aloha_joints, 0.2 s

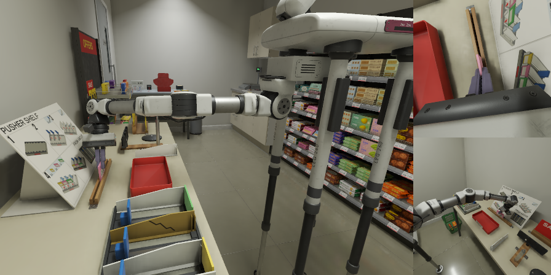R joints -16 92 101 50 -80 -99 52, 903 -16 35, -4 41 -91, 100 8 -1, 3. Torso joints 664. Base. Camera 655 819 404, -17 -94 -30, -98 17 3
[-0.274, 1.610, 1.759, 0.878, -1.400, -1.722, 0.903, 0.03, 0.664, 0.000, 0.000, 0.000]

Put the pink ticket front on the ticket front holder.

[-0.273, 1.602, 1.761, 0.875, -1.395, -1.716, 0.902, 0.00, 0.664, 0.000, 0.000, 0.000]
